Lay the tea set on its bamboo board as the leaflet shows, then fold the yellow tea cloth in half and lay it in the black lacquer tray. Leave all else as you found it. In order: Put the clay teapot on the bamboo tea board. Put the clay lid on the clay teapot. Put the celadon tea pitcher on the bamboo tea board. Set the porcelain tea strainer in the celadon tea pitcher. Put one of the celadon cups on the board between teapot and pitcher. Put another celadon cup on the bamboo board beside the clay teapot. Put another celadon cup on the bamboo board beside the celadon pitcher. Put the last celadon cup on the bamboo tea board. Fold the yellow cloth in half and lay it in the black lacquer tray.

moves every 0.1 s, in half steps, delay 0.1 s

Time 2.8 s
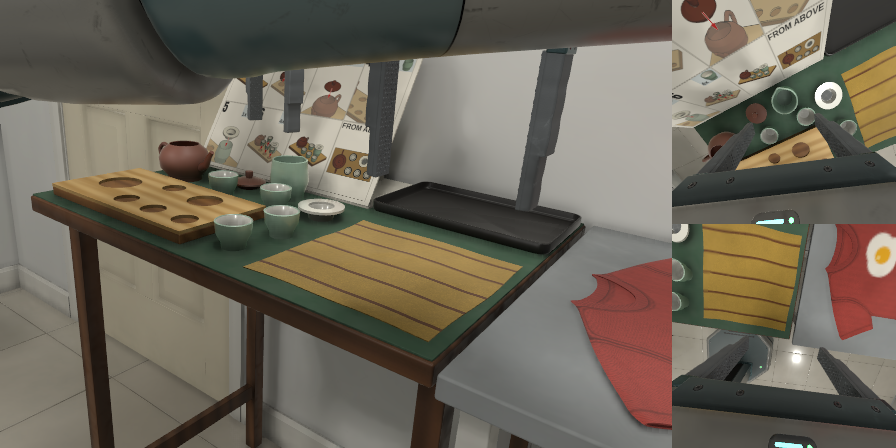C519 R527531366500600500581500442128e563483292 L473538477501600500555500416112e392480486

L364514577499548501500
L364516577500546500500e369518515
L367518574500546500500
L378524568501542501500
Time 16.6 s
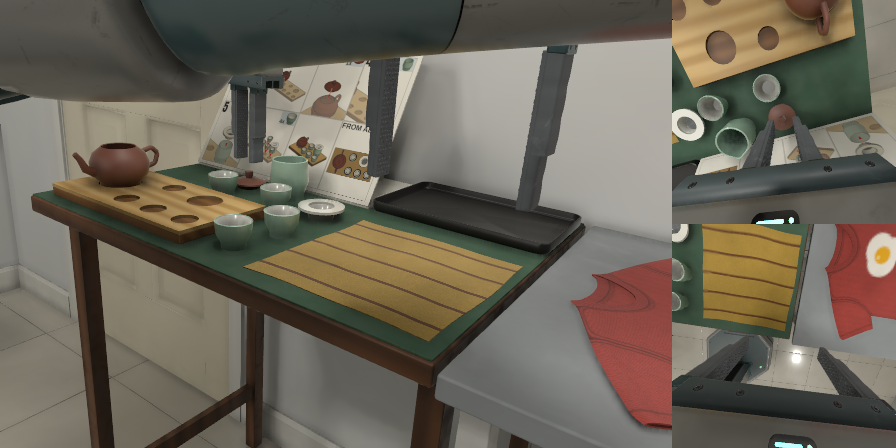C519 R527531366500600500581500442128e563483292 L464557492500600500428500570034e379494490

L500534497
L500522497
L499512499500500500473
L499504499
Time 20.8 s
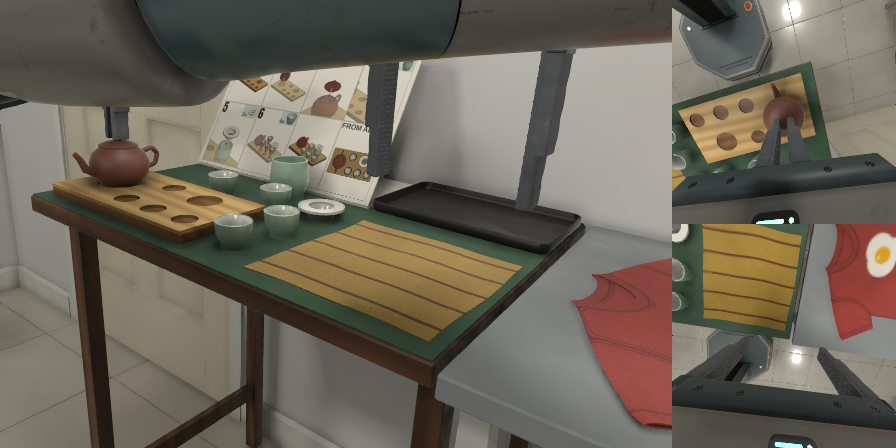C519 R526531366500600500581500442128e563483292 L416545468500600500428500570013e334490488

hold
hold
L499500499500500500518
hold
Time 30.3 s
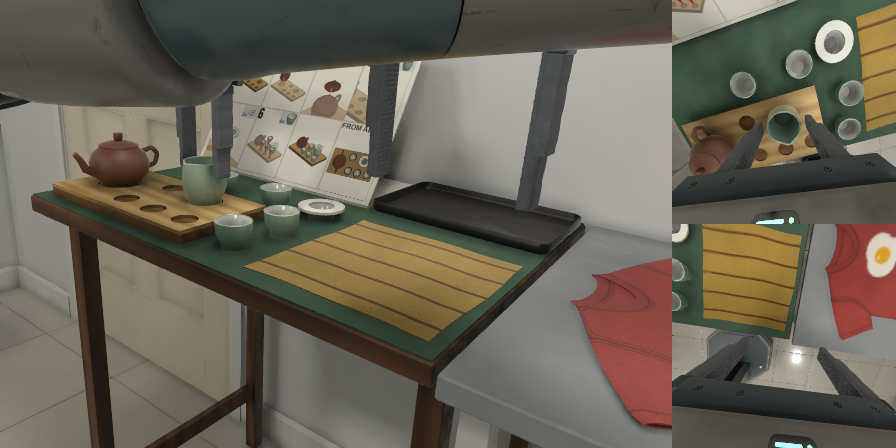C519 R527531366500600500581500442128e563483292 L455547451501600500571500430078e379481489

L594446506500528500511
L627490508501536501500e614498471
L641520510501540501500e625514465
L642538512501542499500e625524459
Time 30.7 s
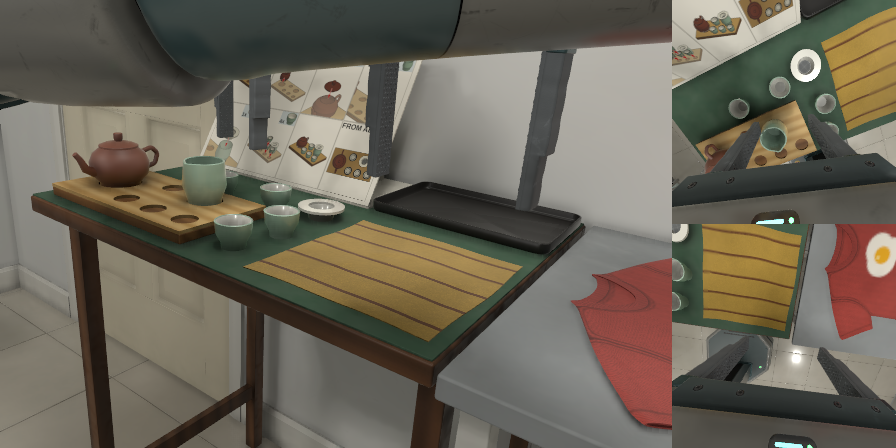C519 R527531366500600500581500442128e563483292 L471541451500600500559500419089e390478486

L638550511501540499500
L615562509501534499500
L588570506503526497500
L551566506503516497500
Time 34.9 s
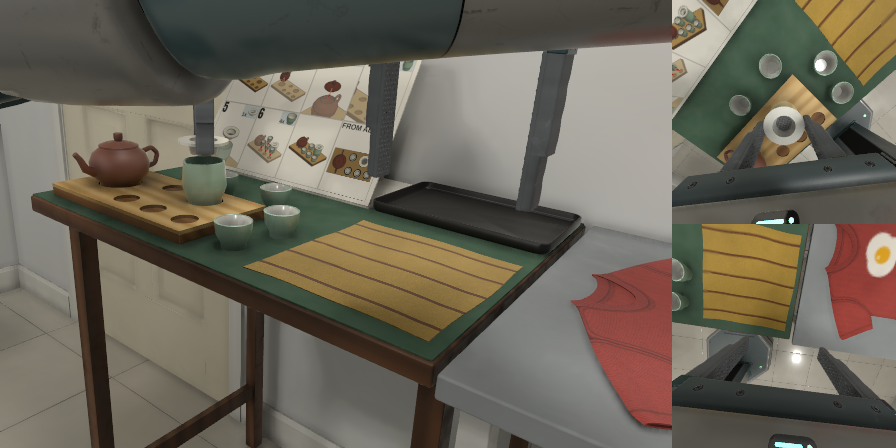C519 R527531366500600500581500442128e563483292 L454543450500600500527500404071e379480489

L497512500
L497526500
L497536500
L499534499
L499524499
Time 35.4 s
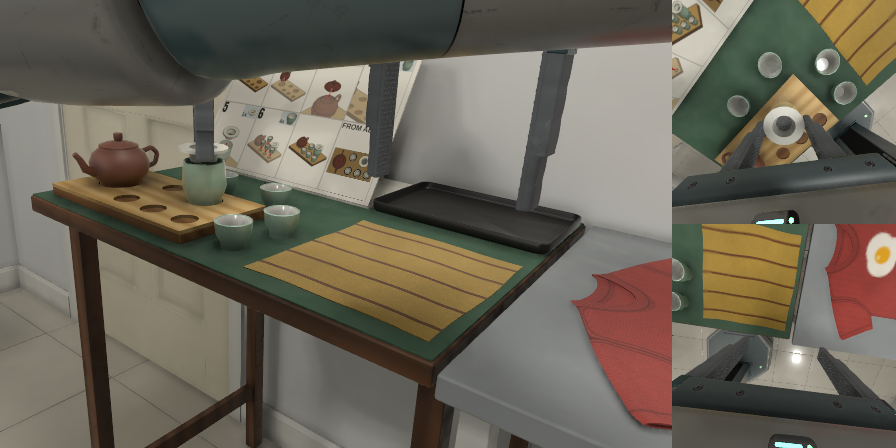C519 R527531366500600500581500442128e563483292 L454546450500600500527500404071e379483489

L497512497
hold
L497500500
hold
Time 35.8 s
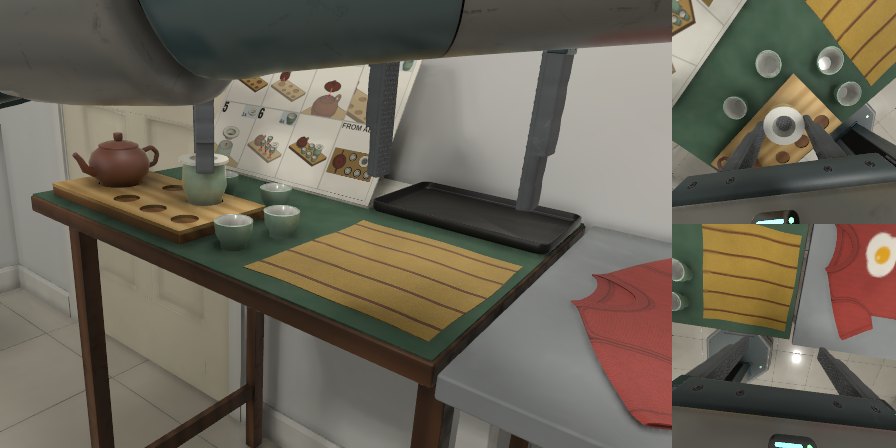C519 R527531366500600500581500442128e563483292 L454550450500600500527500404071e379485490

hold
hold
L499500499499500499517
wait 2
L497498500
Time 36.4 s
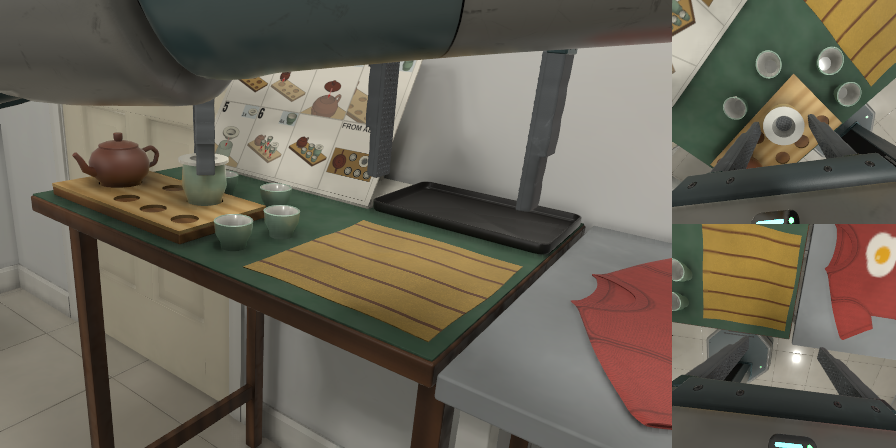C519 R527531366500600500581500442128e563483292 L454550450500600500527500404088e379485490

L497494500
L496474499
L500452500
L520436510
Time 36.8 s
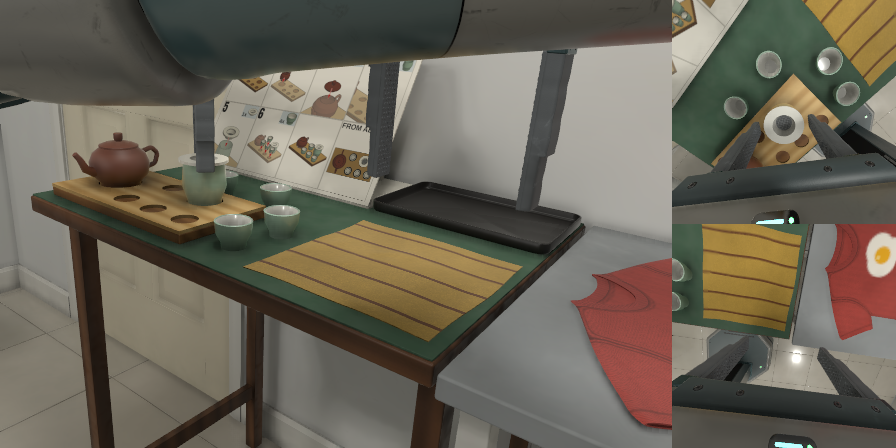C519 R527531366500600500581500442128e563483292 L454547450500600500527499404088e378483489

L546438520500500500478
L583476534e564486485
L607522545e587510481
L612558546
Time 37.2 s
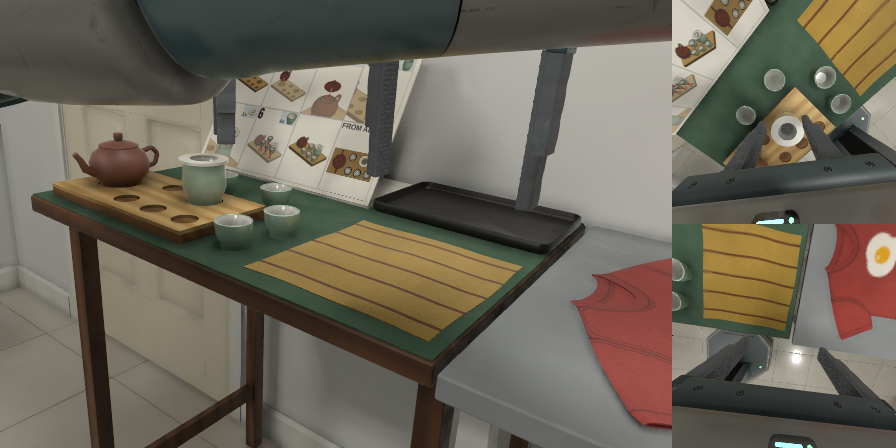C519 R527531366500600500581500442128e563483292 L463540454500600499527499404066e384479488

L597570541
L563562529
L531548514
L509530505
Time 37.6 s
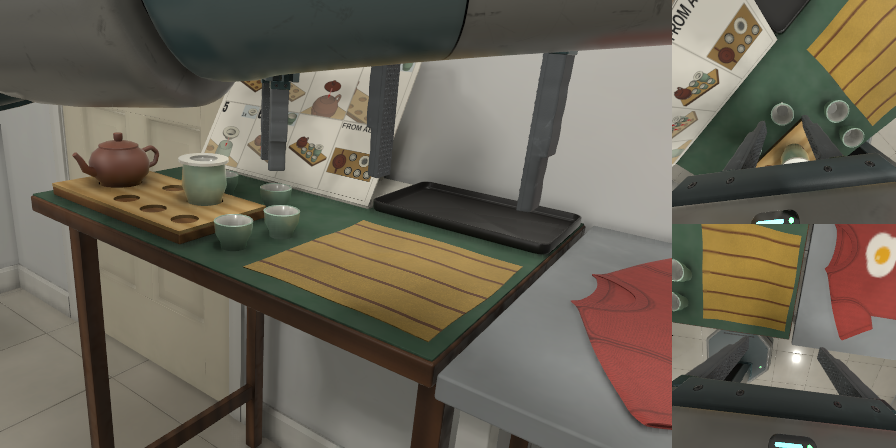C519 R527531366500600500581500442128e563483292 L479551460499600499527499404066e397485485

L500516500
L500506500
hold
hold
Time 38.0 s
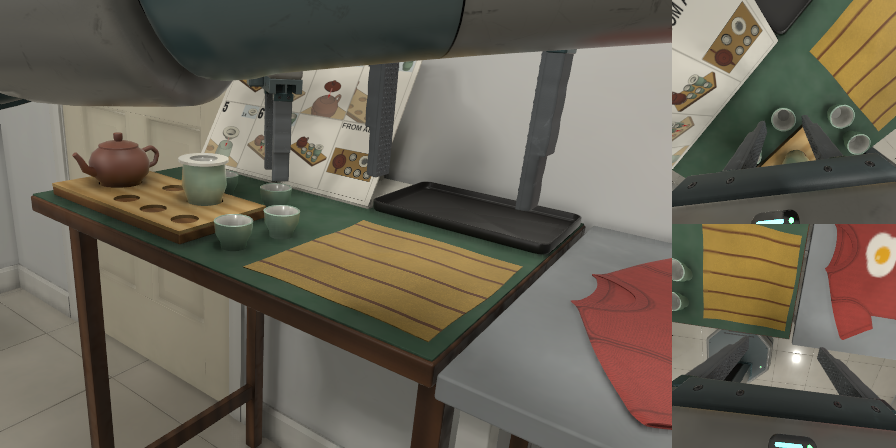C519 R527531366500600500581500442128e563483292 L480554461500600499527499404066e398488485

hold
L497516500500510500500
L499532501501518499500
L499542501500518500500
L499540501
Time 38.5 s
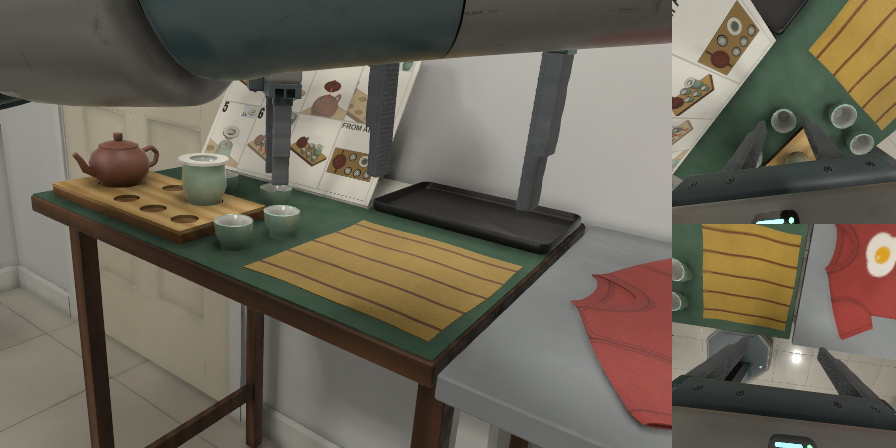C519 R527531366500600500581500442128e563483292 L480556461500600500523500403066e398489485

L497526500
L497516497501500499478
hold
hold
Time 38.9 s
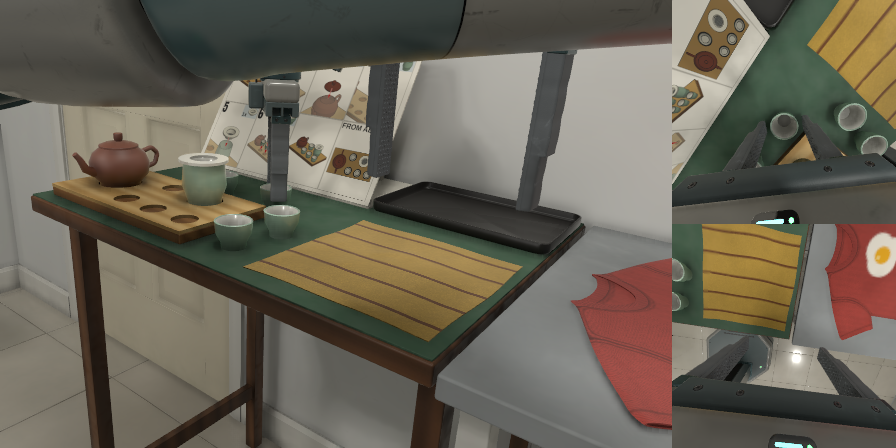C519 R527531366500600500581500442128e563483292 L480562461500600500518500402058e398493485

L497500500500500500500
L497496500
L497480500500500500495
L494454500
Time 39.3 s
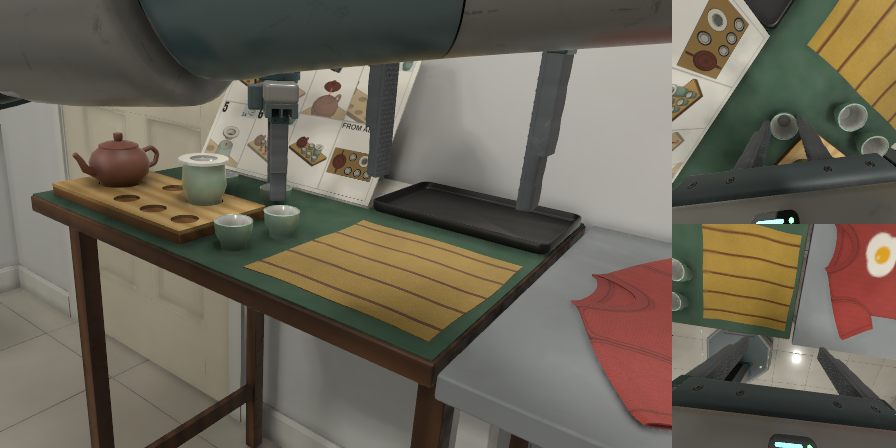C519 R527531366500600500581500442128e563483292 L480562461500600500518500402049e398493485

L483418501e489448501
L466390502
L442378505
L417380506
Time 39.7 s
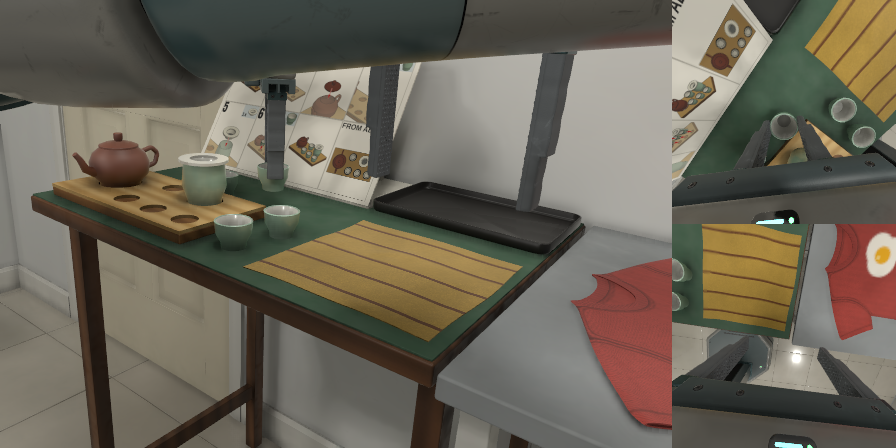C519 R527531366500600500581500442128e563483292 L478551461501600500518500402049e396486485

L394396507
L376416510
L363448509
L360482509e373496513
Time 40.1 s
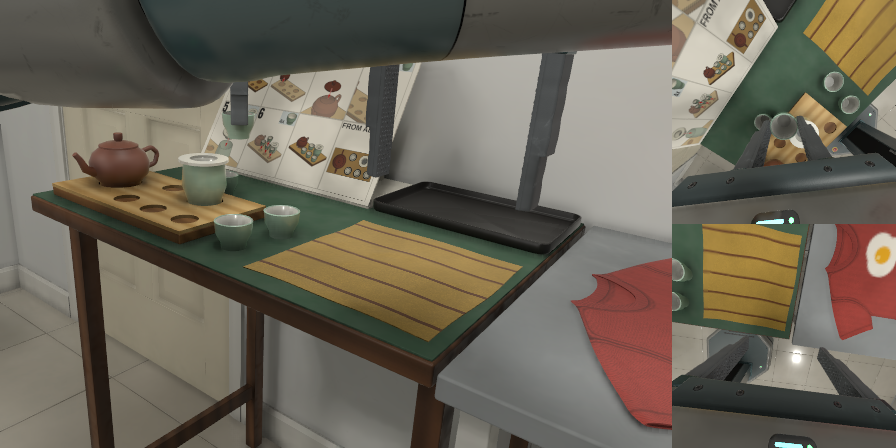C519 R527531366500600500581500442128e563483292 L462533463501600501519500402049e381476488

L379536510
L405584507
L444612503
L472610502
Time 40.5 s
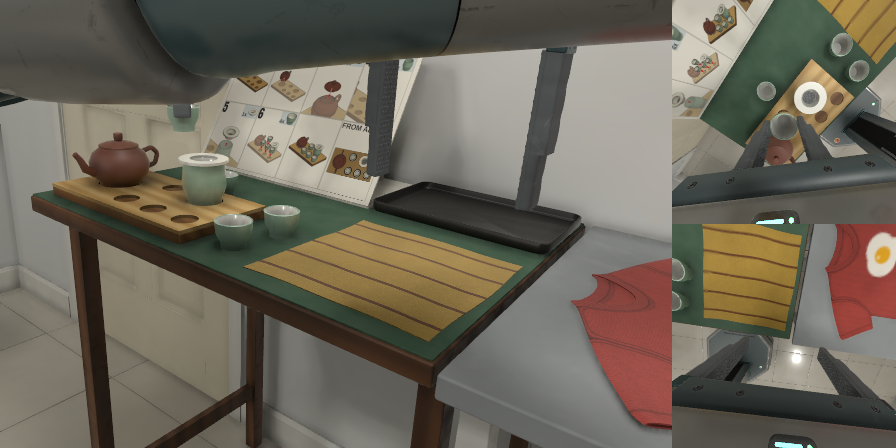C519 R526531366500600500581500442128e563483292 L442536465501600500519500402049e361479490

L490584499
L496556499
L497530497
hold
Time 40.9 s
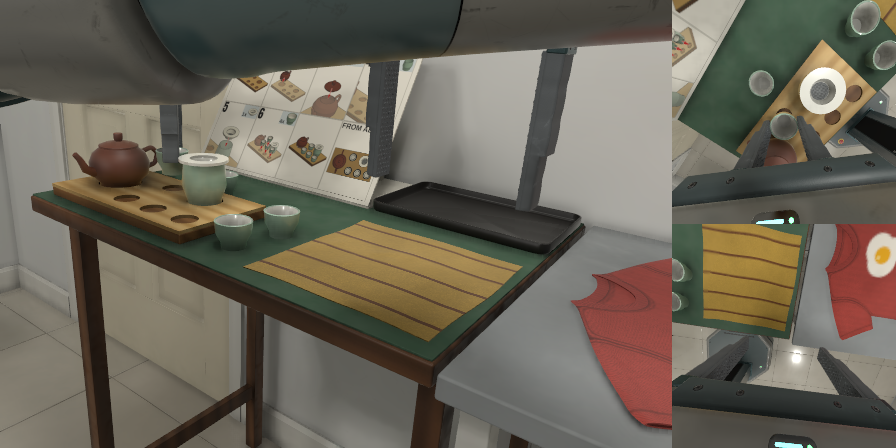C519 R527531366500600500581500442128e563483292 L438552465500600500518500402049e358489491

L499504499
hold
hold
hold
hold
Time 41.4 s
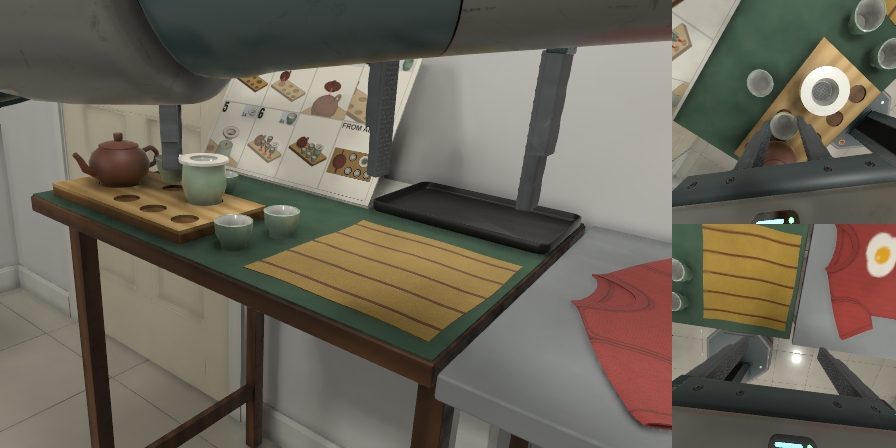C519 R527531366500600500581500442128e563483292 L438554465500600500519500402049e357489491

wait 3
L500510500
L500518500
L500524500
L500520500500500500500
L499514499
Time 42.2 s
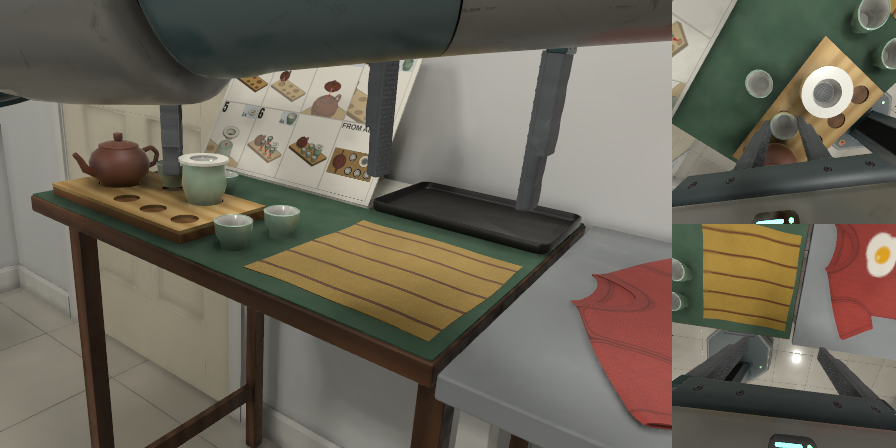C519 R527531366500600500581500442128e563483292 L439556465500600500519500402049e358491491

L499508499
hold
hold
L499500499500500500512
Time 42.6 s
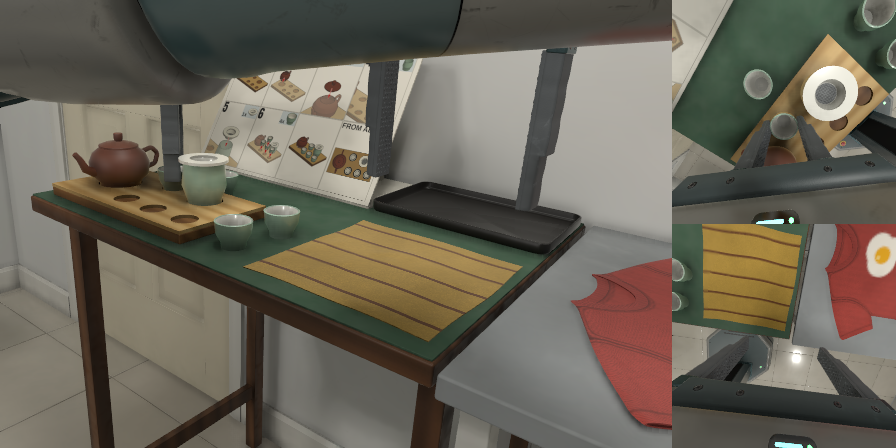C519 R527531366500600500581500442128e563483292 L439558465500600500519500402049e358492491

hold
hold
hold
L497494500
L497480500e504484498
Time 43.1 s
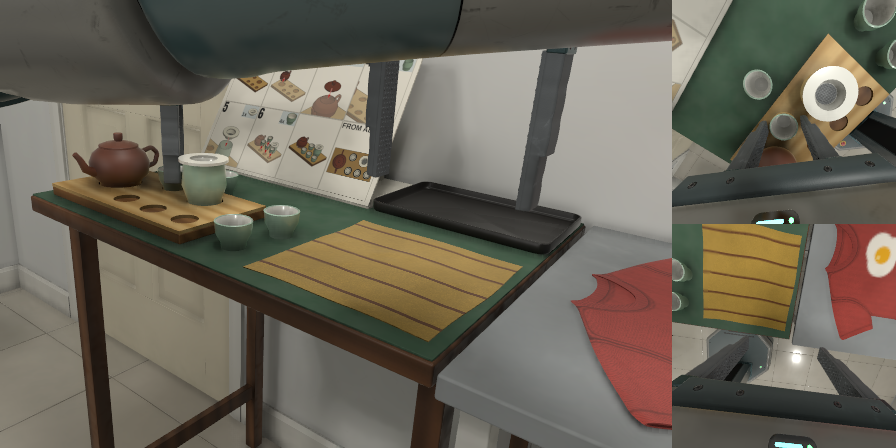C519 R527531366500600500581500442128e563483292 L439558465500600500519500402061e358492491

L497458500e501472499
L499426499e503454497
L501400501500500500506
L522406514500494500500
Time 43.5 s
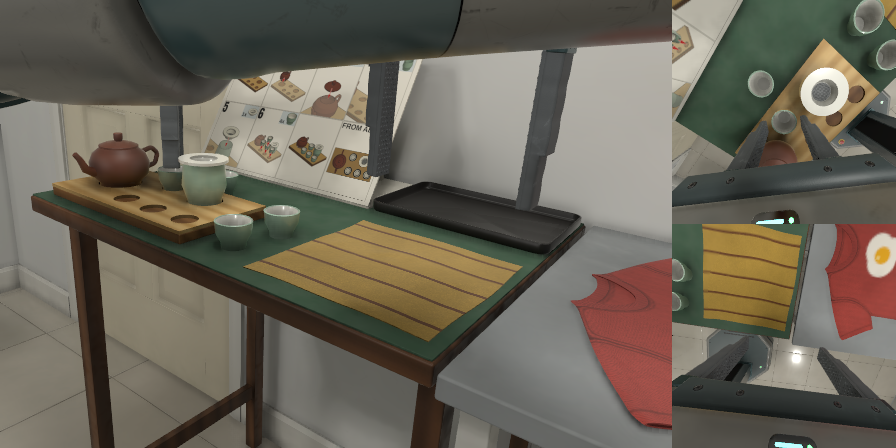C519 R527531366500600500581500442128e563483292 L439551465500600500519500402061e358488491

L546434533500486500500
L571482553500478500500
L583524563500474500500
L570556554500478500500
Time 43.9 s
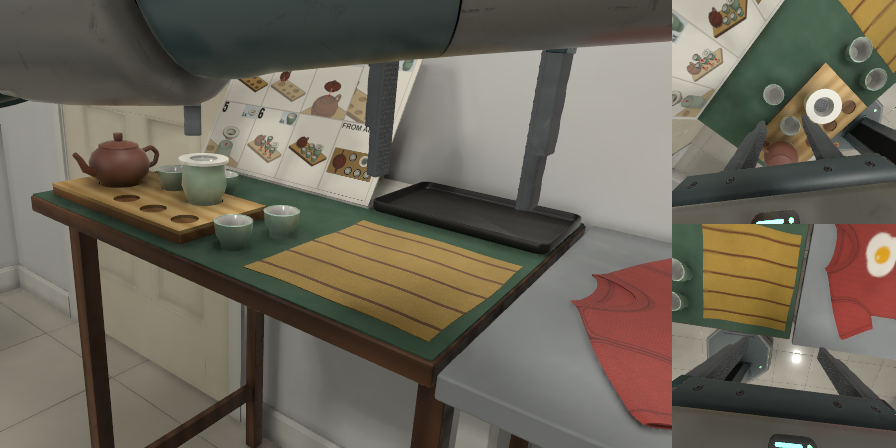C519 R527531366500600500581500442128e563483292 L447541471500600500527500404067e363482491

L547572537501484499500
L522564517
L507548507e510524501
L500526500e506510500
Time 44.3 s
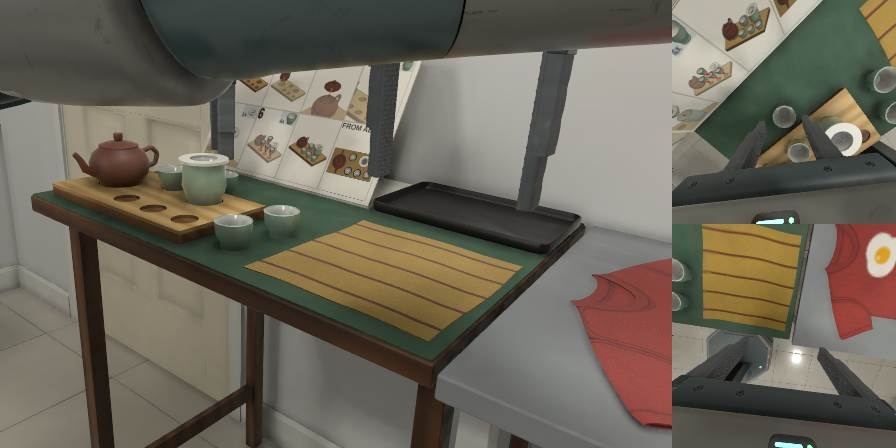C519 R527531366500600500581500442128e563483292 L456553477500600500535500406067e372488491

L499512499
L497504500500500500500
L497500500
hold
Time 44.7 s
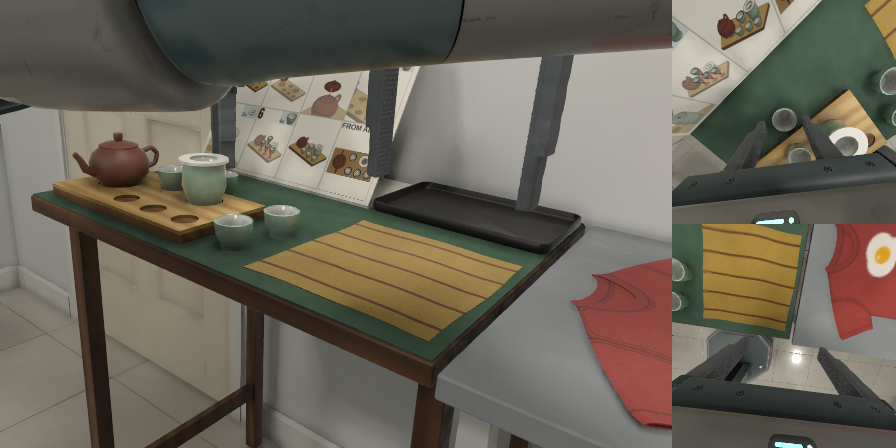C519 R527531366500600500581500442128e563484292 L456554477500600500535500406067e372489491

hold
L499516499
L499534499
L499542499
L499538499
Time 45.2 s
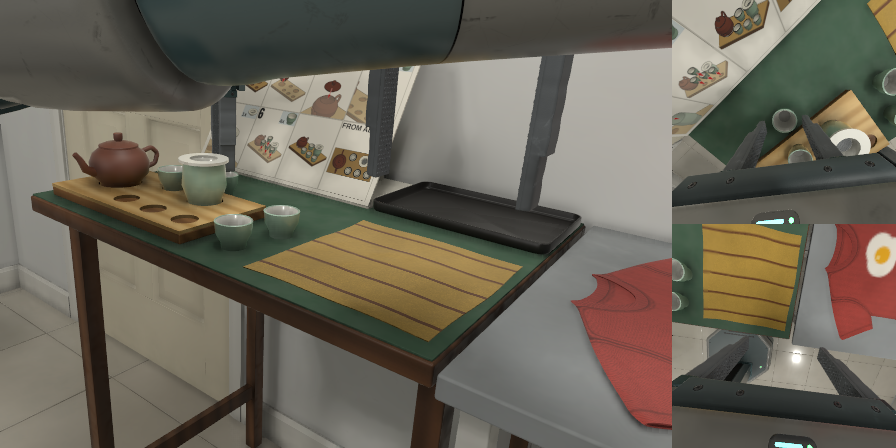C519 R527531366500600500581500442128e563484292 L456557477500600500535500406067e372490491

L499524499
L500514497500500500478
hold
hold
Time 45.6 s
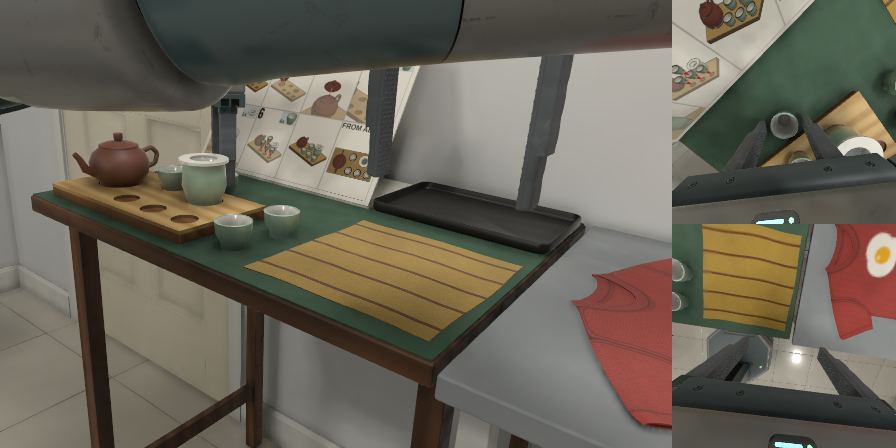C519 R527531366500600500581500442128e563484292 L456562477500600500535500406059e372493491

hold
L497496500
L497476500501500499494
L496448499501502499500
L488404489500506500500
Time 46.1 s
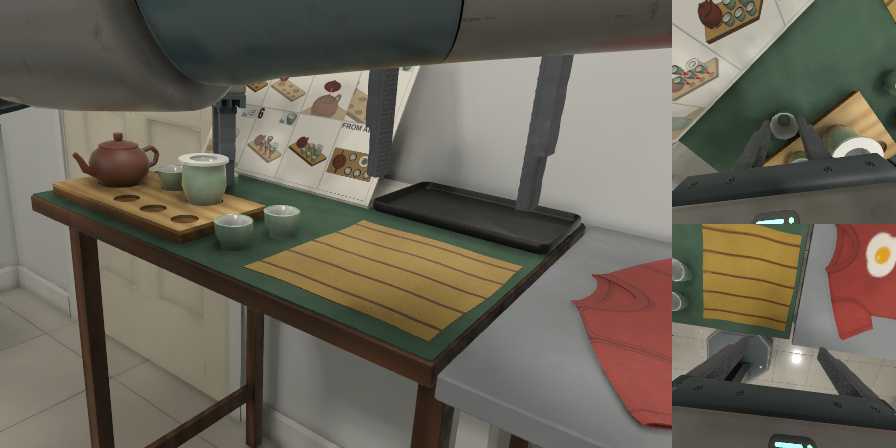C519 R527531366500600500581500442128e563484292 L456562477500600500535500406049e372493491

L476374476500514500500e487434496
L453366453500526500500e470424495
L430378432500540500500
L407412409499552501500
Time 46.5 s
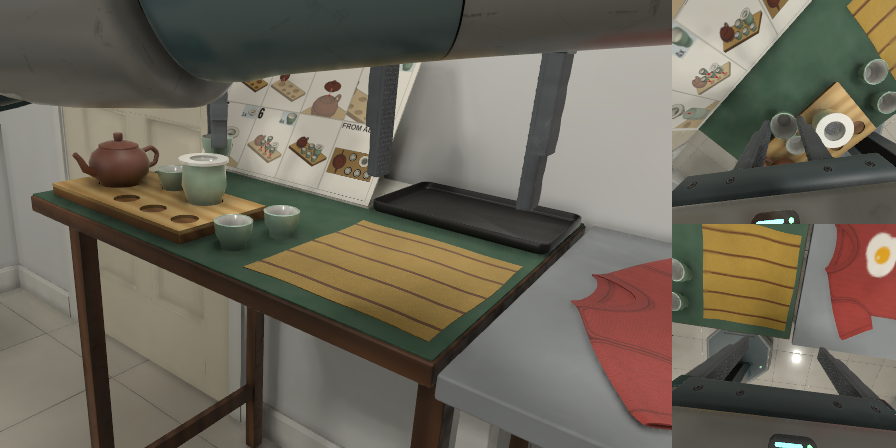C519 R527531366500600500581500442128e563483292 L453543474500600501529501404049e369483490

L392448396499560501500
L391502394499562501500
L397550402497558503500
L424590426497544503500
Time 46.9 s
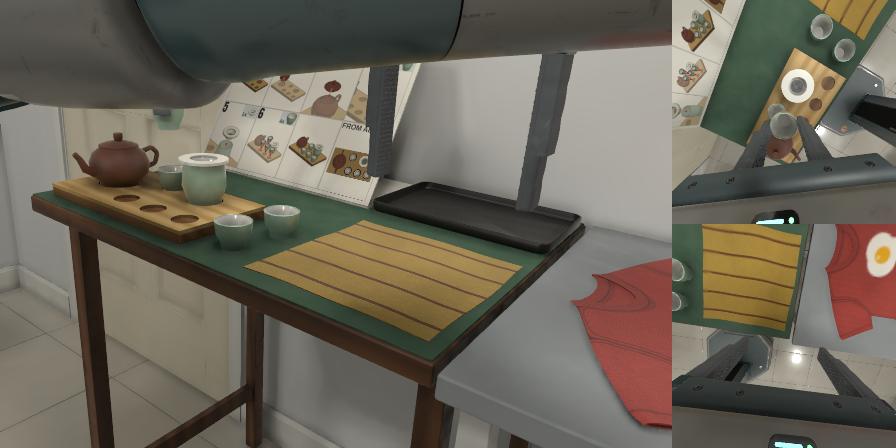C519 R527531366500600500581500442128e563483292 L437533458501600501497501400049e359477490

L449608452497528503500e478564507
L474596475497514500500e489554503
L488568487e496542502
L494538495e497526500
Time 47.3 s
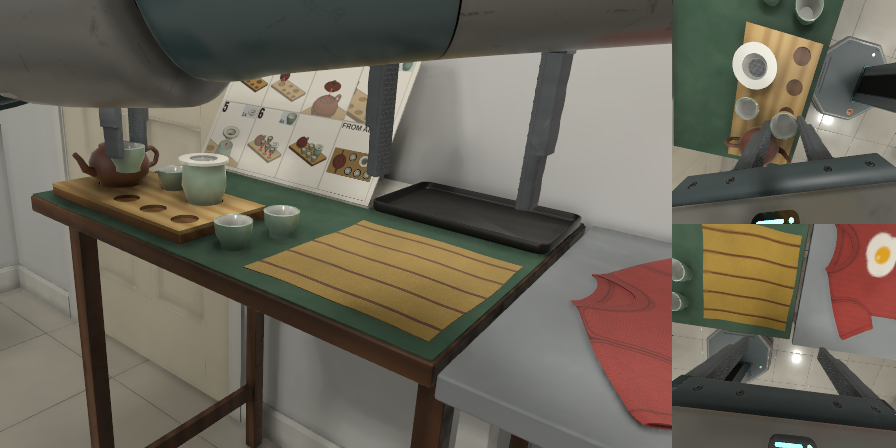C519 R527531366500600500581500442128e563483292 L426550448500600500476500403049e354488491

L497518497500502500500
hold
hold
hold
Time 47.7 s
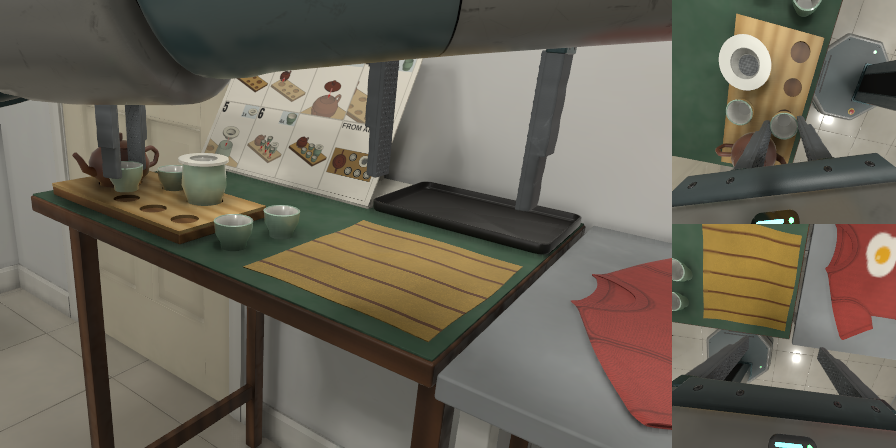C519 R526531366500600500581500442128e563483292 L426554448500600500475500403049e353490491

L496508499
L496518499
L496524499
L499522499
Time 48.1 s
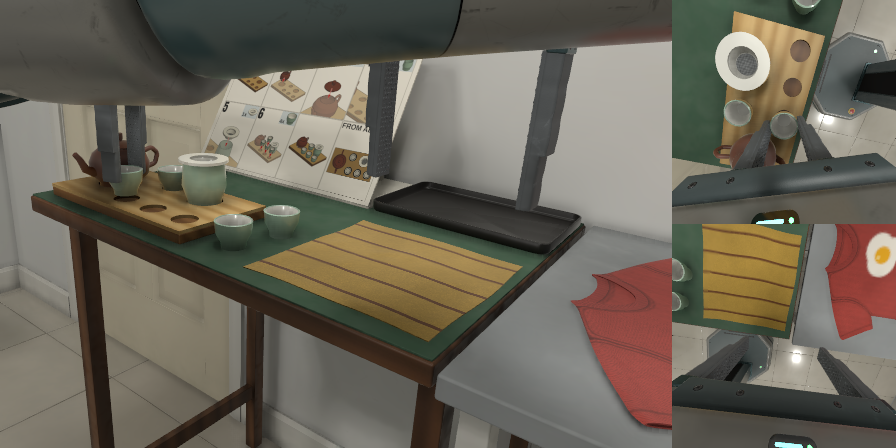C519 R527531366500600500581500442128e563483292 L426556447500600500475500403049e353491491

L499514499
L499508499
hold
hold
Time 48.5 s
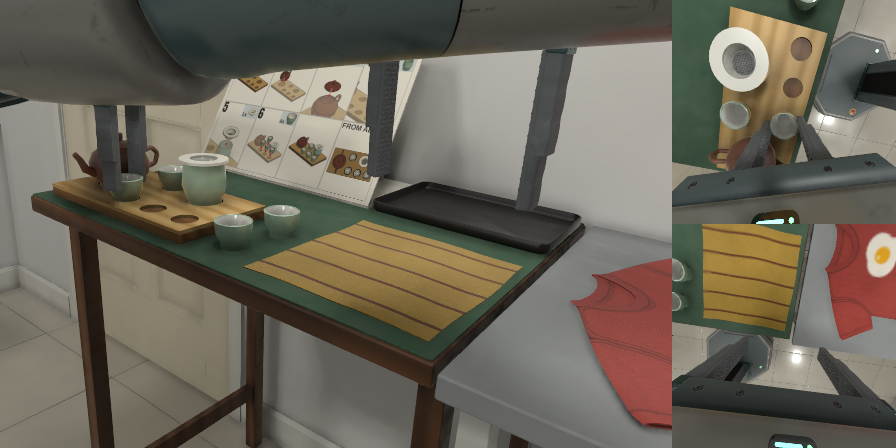C519 R527531366500600500581500442128e563483292 L426558447500600500475500403049e353493491

hold
hold
L497500500500500500511
hold
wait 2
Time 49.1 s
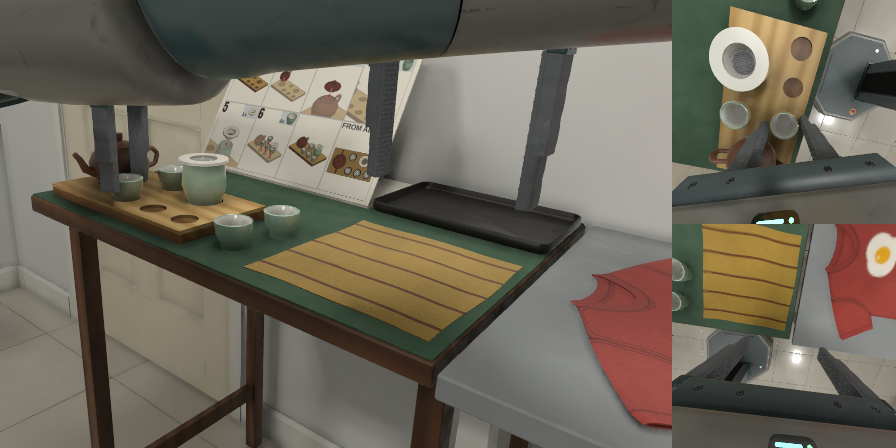C519 R527531366500600500581500442128e563483292 L426558447500600500475500403060e353493491

L499486499
L499462499
L510428495
L529396491
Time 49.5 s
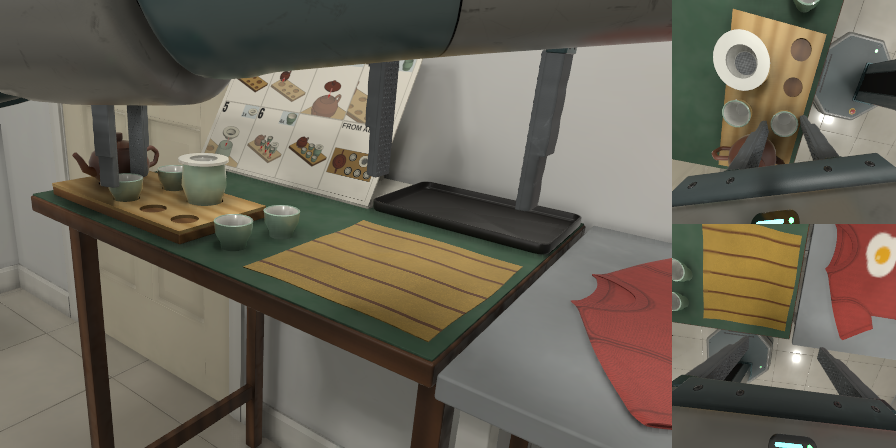C519 R527531366500600500581500442128e563483292 L426555448500600500475500403060e353492491

L564394482500500500506
L605418473
L635450463e653456484
L653470457
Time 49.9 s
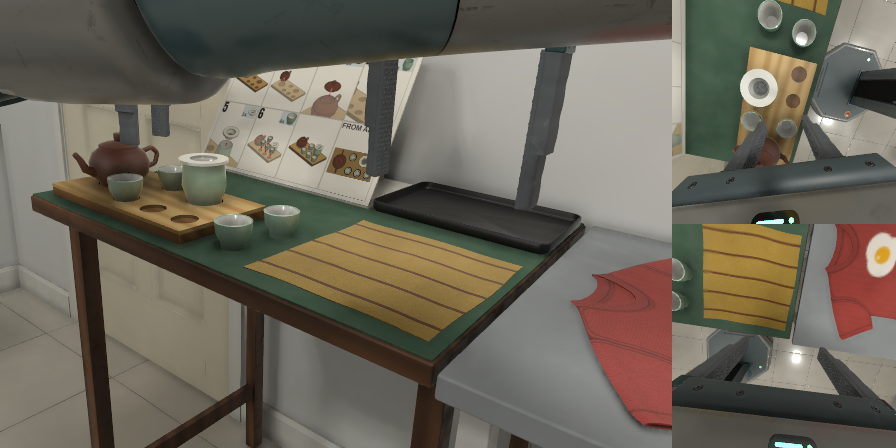C519 R526531366500600500581500442128e563483292 L441539444500600500475500403066e371480490

L659480457
L659482457
L655496459
L649516459
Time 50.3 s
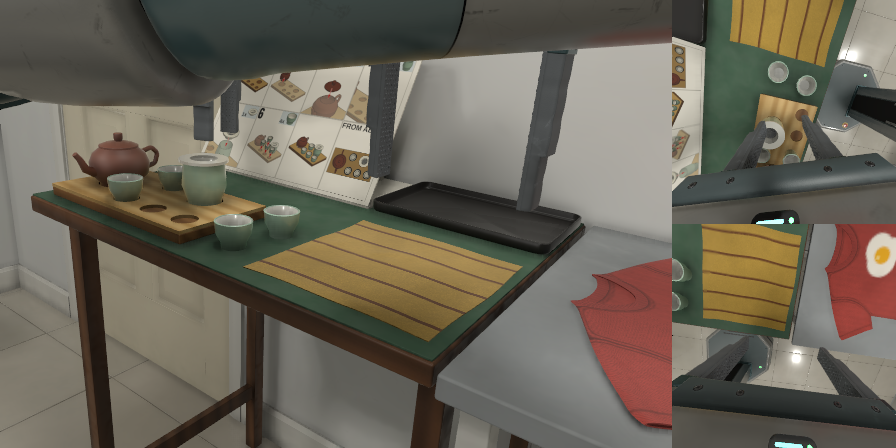C519 R527531366500600500581500442128e563483292 L465536437499600500475499403066e392477485

L621550466
L577586480e568552475
L535598491e532556491
L508582500
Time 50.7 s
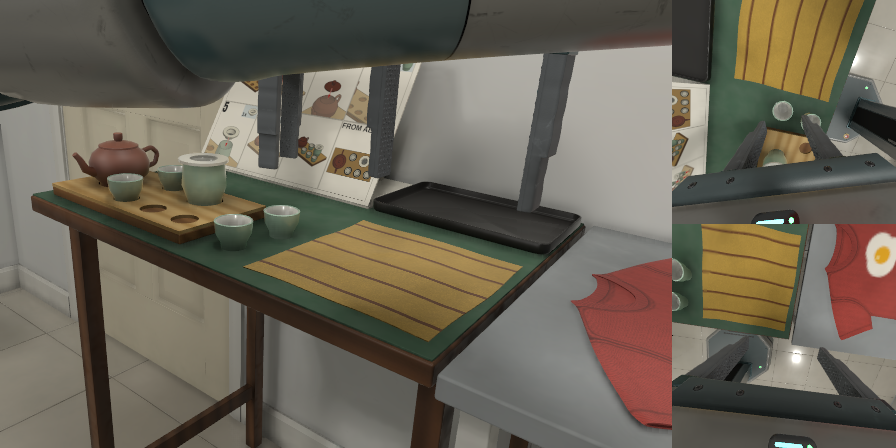C519 R527531366500600500581500442128e563483292 L484545432499600500475499403066e412480477

L500552500
L497528500
hold
hold
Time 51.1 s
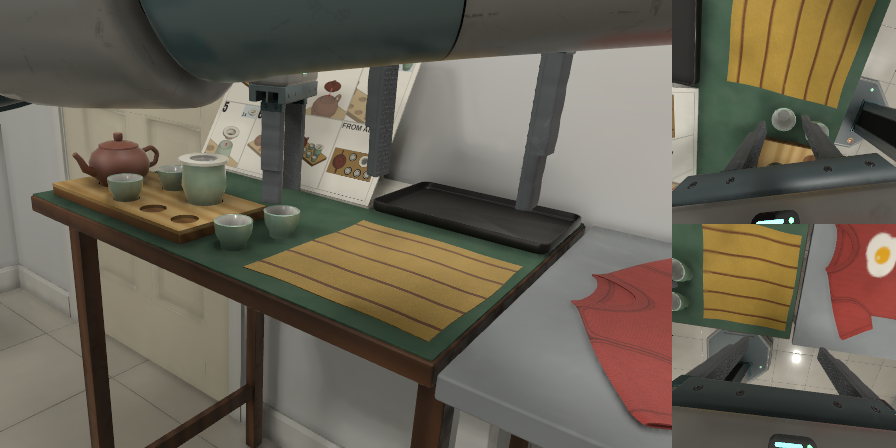C519 R527531366500600500581500442128e563483292 L485554432500600500475500403066e414487477

hold
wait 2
L499516499
L500534500
L499544499
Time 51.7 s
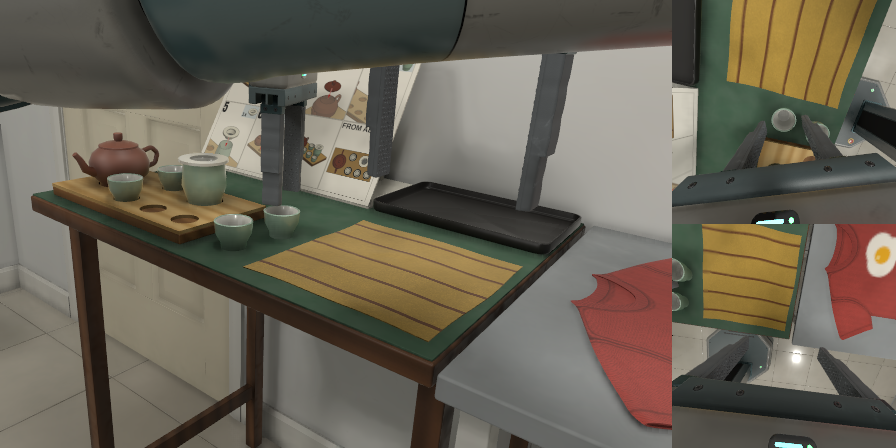C519 R527531366500600500581500442128e563483292 L485556432500600500475500403066e414489478

L497538500
L497524500
L497512500501500499478
hold
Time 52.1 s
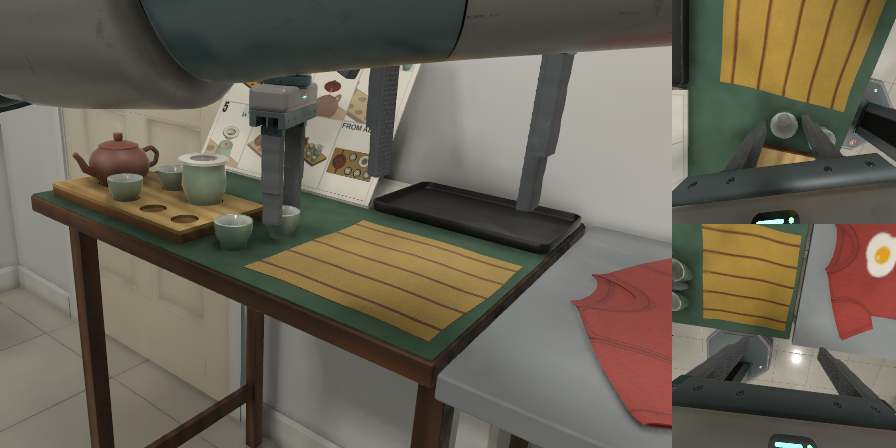C519 R527531366500600500581500442128e563483292 L485562432500600500475500403066e414492478

hold
hold
L497496500
L497478500
L493454499500498500500
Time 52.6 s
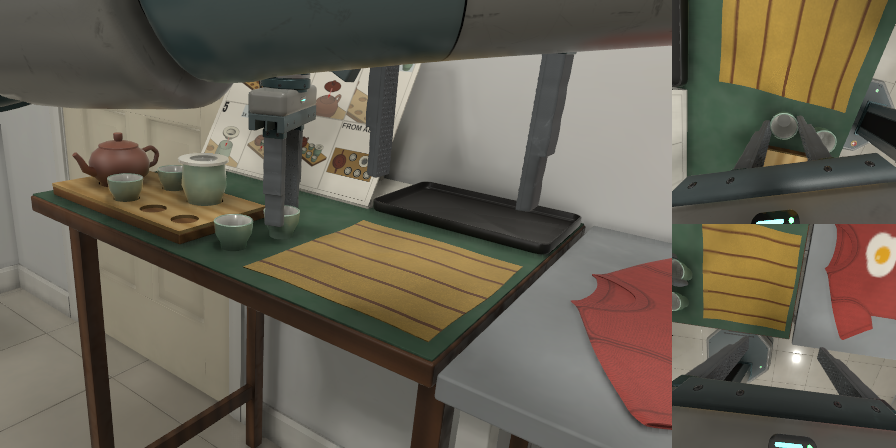C519 R527531366500600500581500442128e563483292 L485562432500600500475500403049e414492478

L479416500
L460388502500496500500
L432376507500494500500e448422516
L407382511500490500500e426424523
